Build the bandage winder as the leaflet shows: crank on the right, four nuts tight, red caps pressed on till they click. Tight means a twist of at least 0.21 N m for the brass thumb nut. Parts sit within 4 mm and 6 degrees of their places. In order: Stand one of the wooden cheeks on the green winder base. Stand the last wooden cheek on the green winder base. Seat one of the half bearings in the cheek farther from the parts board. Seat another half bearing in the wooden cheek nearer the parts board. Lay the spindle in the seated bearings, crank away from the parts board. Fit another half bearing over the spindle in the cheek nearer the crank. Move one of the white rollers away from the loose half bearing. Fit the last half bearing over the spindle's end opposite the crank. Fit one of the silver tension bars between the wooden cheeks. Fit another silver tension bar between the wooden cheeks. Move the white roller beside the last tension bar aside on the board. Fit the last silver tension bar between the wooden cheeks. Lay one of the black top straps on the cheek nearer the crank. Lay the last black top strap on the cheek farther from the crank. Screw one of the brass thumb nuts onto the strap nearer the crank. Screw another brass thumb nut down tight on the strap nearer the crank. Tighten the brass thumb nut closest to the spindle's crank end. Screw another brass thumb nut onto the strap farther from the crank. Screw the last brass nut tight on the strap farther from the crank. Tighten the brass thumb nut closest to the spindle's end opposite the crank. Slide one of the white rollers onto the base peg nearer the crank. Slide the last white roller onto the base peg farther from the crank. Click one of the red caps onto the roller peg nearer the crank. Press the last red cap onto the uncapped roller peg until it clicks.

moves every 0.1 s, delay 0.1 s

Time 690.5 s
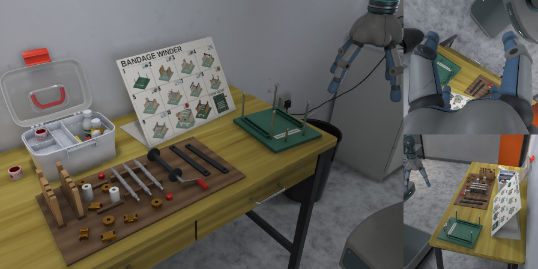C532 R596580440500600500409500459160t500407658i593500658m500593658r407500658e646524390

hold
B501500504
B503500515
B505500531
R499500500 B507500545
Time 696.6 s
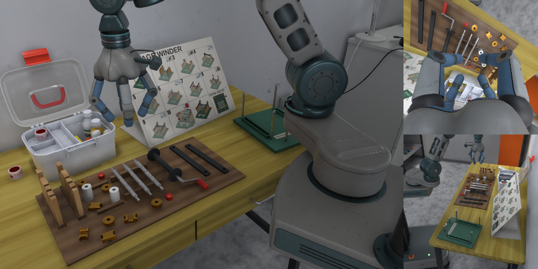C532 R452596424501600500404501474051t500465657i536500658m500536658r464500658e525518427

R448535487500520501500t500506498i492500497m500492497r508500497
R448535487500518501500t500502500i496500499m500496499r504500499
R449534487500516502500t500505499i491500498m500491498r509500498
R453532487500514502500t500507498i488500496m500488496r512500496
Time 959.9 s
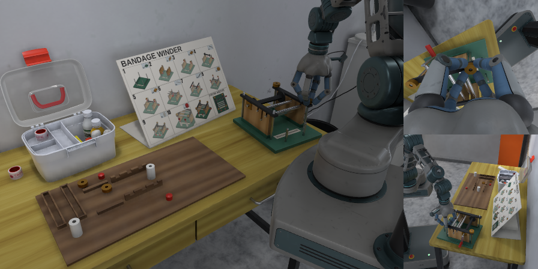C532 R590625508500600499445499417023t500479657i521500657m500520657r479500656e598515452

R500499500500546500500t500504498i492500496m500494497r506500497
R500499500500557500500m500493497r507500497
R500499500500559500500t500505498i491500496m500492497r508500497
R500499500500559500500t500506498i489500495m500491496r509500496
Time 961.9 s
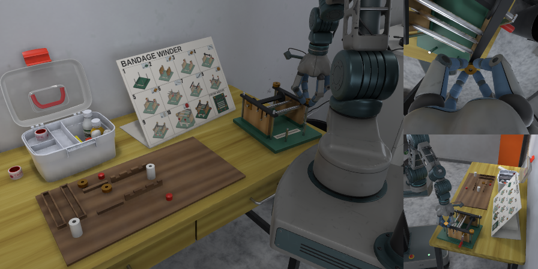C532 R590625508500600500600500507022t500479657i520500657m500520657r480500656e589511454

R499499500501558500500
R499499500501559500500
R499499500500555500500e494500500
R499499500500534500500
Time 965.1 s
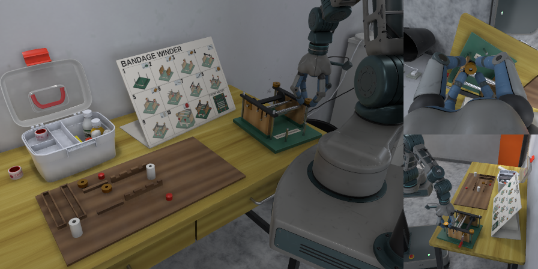C532 R590625508500600500406500466036t500473658i527500657m500527657r473500657e597515452

R499500500500445500500
R500500500500466500500
R501500500500488500500
R500500500
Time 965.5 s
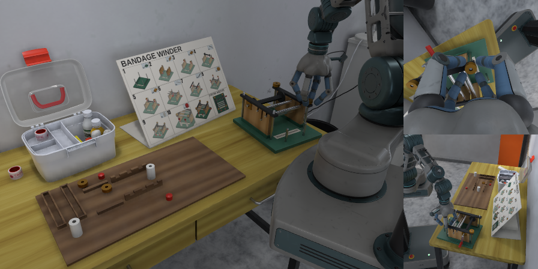C532 R590624508500600499444499417036t500473658i528500658m500527657r473500657e598515452

hold
Rt500505500i494500500m500496500r505500500
hold
Rt500505500i494500500m500496500r505500500
Rt500504500i495500500m500495500r504500500
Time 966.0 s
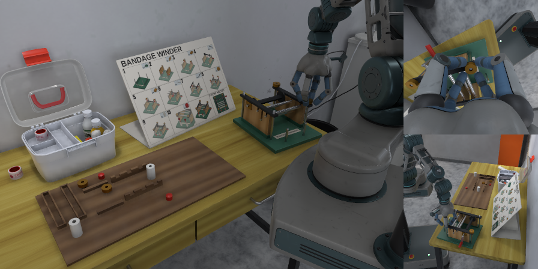C532 R590625508500600499445500417030t500476658i524500658m500525657r476500657e598515452

Rt500501500i498500499m500499500r501500500
Rt500505498i491500496m500494498r507500497
R500500500500504500500t500509495i485500492m500488494r513500493
R500500500500523500500i485500492m500487493r514500493
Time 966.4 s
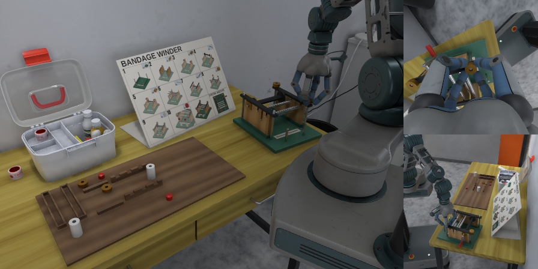C532 R590625508500600499444500417024t500478658i522500658m500522657r479500657e598515452

R500500500500543500500t500506497i488500495m500491496r510500496
R500499499500553500500t500508497i487500494m500490495r512500495
R500499499500555500500t500510495i483500491m500486493r515500492e499498499
R499500500500556500500t500512494i480500490m500484491r518500490
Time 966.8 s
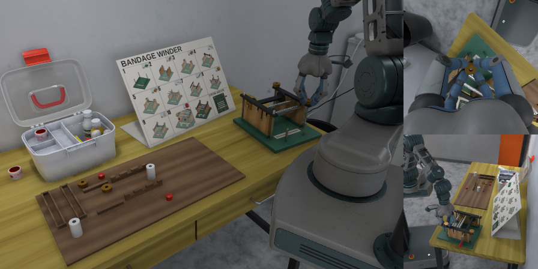C532 R590625508500600500406500466023t500479657i521500657m500521656r479500657e597515452

R500499500500556500500m500483491r519500490
R499499500500555500500t500512494
R499499499500555500500i480500489m500483491
R499499499500555500500r519500490e498499501
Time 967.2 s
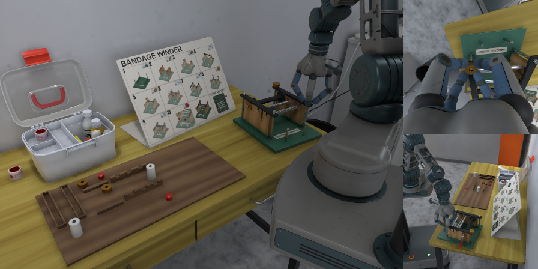C532 R590625508500600500411500546022t500479657i521500657m500520656r480500657e596514453

R499499500499555500500
R500499500500555500500
R499499500500556500500
R499499500500556500500
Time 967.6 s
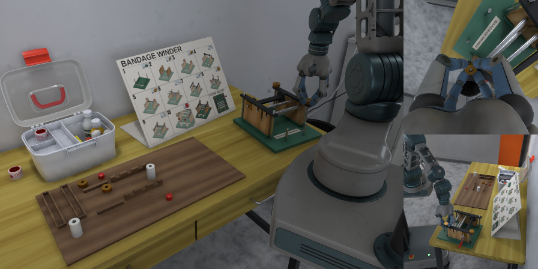C532 R590625508500600500474500596022t500480656i520500657m500520656r480500657e594513453

R500499500500555500500
R500499500500555500500
R500499500500555500500e497499499
R499499500500555500500
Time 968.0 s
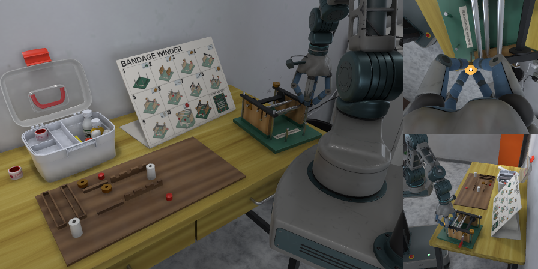C532 R590625508500600500553500585021t500480656i520500657m500520656r480500657e592512454

R500499500501555500500
R499499500501556500500
R499499500500556500500
R500499500500555500500
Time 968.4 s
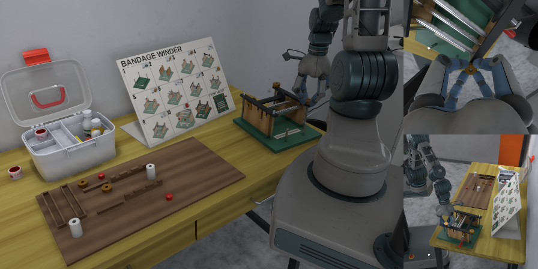C532 R590625508500600501598500518021t500480656i520500657m500521656r480500657e589512454

R500499500500551500500e496499500
R500499500500532500500
R500499500500512500500
Rt500509496i484500492m500486493r517500491
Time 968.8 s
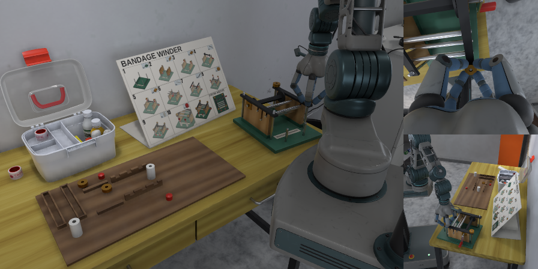C532 R590625508500600500592500460021t500480656i520500656m500520656r480500657e587512455

Rt500510495i482500491m500484492r519500490
Rt500511495i481500490m500483491r520500489
hold
R500498499
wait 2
R500498500500524500500t500517491i472500484m499474485r528500483
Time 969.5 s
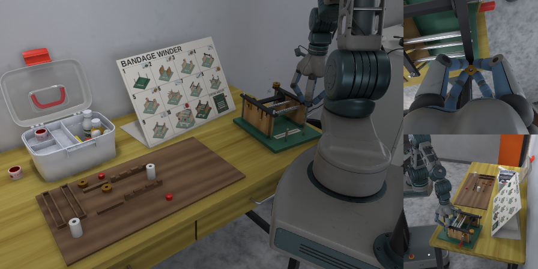C532 R590625508500600500592500460021t500480656i520500657m500520656r480500656e587511454

R500498500500545500500t500519490i470500481m499471482r530500480
R499498499500534500500i469500481r531500480
R500498499500513500500t500516492i473500484m499474485r528500483
Rt500513494i477500487m499479488r523500487
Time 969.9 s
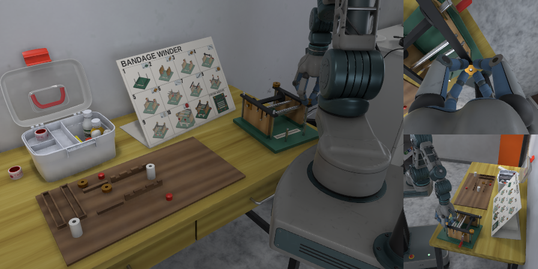C532 R590625508500600500566500425020t500481656i520500656m500520656r481500656e585511455

Rt500515492i474500485m499476486r526500484
Rt500517490i471500482m499473483r529500481
Rt500518490i469500481m499471482r530500480
Rm499471482
R500497499m499471482
Rm499471482
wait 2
R500498499500525500500
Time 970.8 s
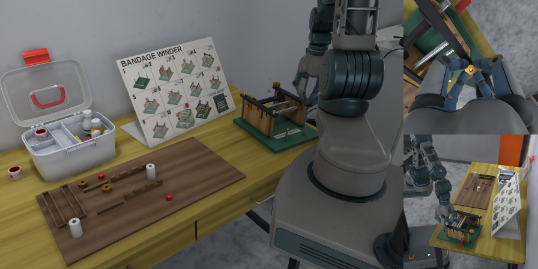C532 R590625508500600500566500425020t500481656i520500657m500520656r481500656e585511455

R500498499500545500500
R500497499500534500500
R500497499500513500500
hold
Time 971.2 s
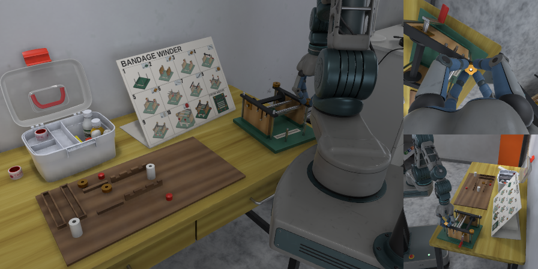C532 R590625508500600500530500405019t500481656i519500657m500519656r481500656e583511455

hold
R500498499500515500500
R500498499500527500500e499499499
R500498499500521500500
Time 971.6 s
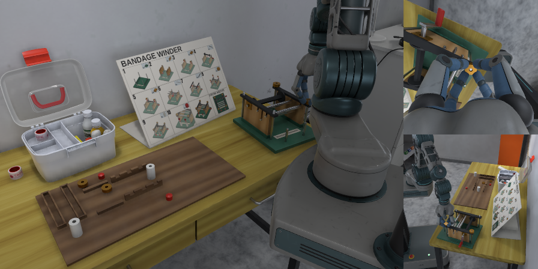C532 R590625508500600500515500401019t500481656i519500657m500519656r481500656e582511455

hold
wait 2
Rt500509495i484500491m500485492r516500491
Rt500501500i501500500m500501500r501500500
Rt500498500i502500500m500502500r498500500
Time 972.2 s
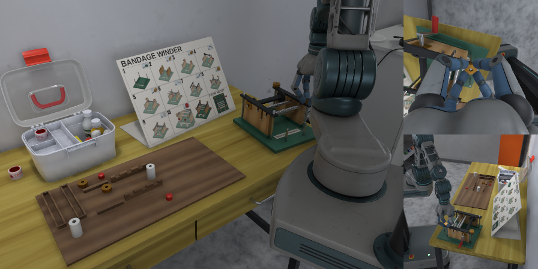C532 R590625508500600500504500400020t500480656i520500657m500520656r481500656e583511455

R500498499t500496500i504500500m500504500r496500500
hold
hold
Ri502500500
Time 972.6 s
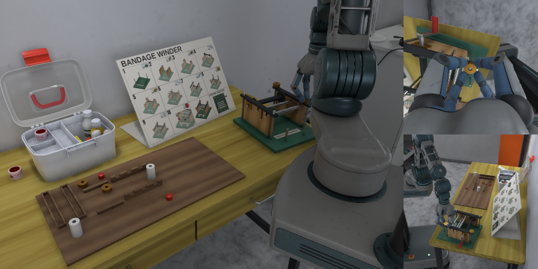C532 R590624508500600500503500400028t500476656i524500657m500524656r477500656e583511455

Rt500498501i503500501m500502501r498500501
R499500500500488500500t500497501i503500500m500503501r497500501
R500500500500466500500i502500500r497500501
R500500500500449500500i501500500m500502501
R500500500500444500500
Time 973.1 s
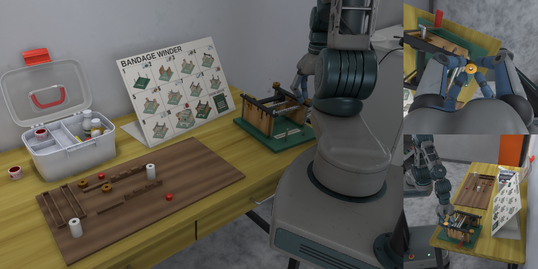C532 R590624508500600500525500403033t500474657i527500657m500526657r474500657e583511455

R500500500500444500500r499500500
R500500500500444500500e511500497
R500499500500444500500
R501499500500444500500
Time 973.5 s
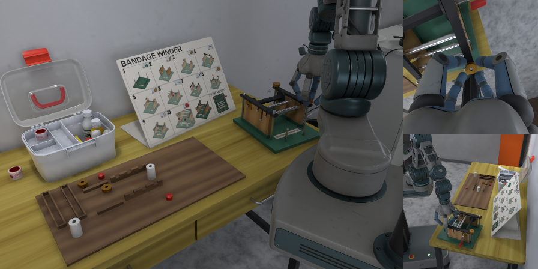C532 R590624508501600500589499454035t500473657i527500657m500527657r473500657e586511454

R500500500500444500500
R500500500500444501500
R500500500500457501500
R500500500500479500500
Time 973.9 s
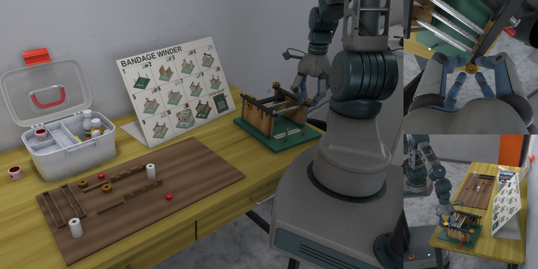C532 R590624508500600500594500535035t500473657i527500657m500527657r473500657e590511453

hold
R500500500500500500500
hold
Rt500504500i496500500m500495500r504500500
hold
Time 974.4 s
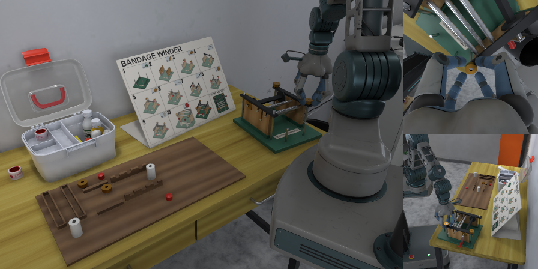C532 R590624508500600501585500552035t500473657i527500657m500527657r473500657e590512453

Rt500504500i496500500m500495500r504500500
Rt500504500i496500500m500495500r504500500
Rt500504500i495500500m500499500r504500500
Rt500499500i501500500r504500500
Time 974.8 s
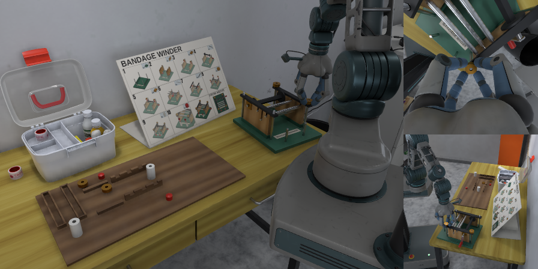C532 R590624508500600501585500552026t500478657i523500657m500523658r477500657e590512453

Rt500503498i494500497m500492496r505500497
Rt500512494i481500490m500478489r518500491
Rt500516492i474500486m500473486r523500487
Ri476500487m500475487
R499499500500503500500
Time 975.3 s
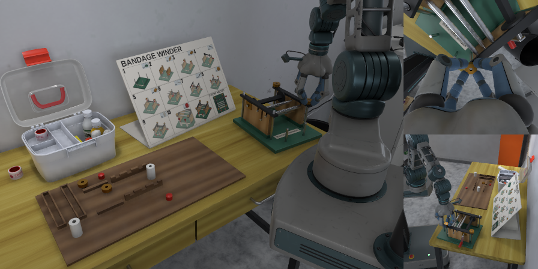C532 R590625508500600500585500552022t500480656i521500657m500521657r480500657e590512453

R499500500500509500500t500516492i473500485m500472484r524500486
R500500500500509500500t500518490i470500482m500469481r527500483
R500500500500505500500t500520489i468500480m500467479r530500481
hold
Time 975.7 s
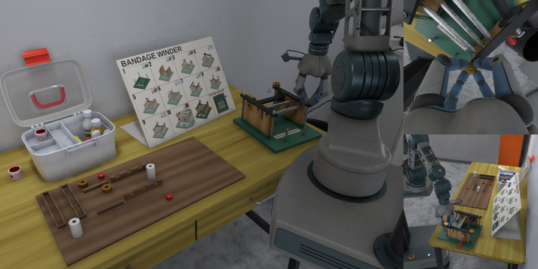C532 R590625508500600500590500544021t500480656i521500657m500520657r481500656e590512454

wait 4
R499501501
hold
hold
R499501501500524500500
R499501501500545500500e497500502
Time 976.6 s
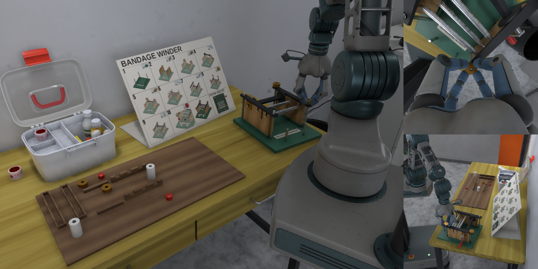C532 R590625508500600501590500543021t500480656i521500657m500520657r481500656e590512454

R500501501500534500500
R500501500500513500500
hold
hold
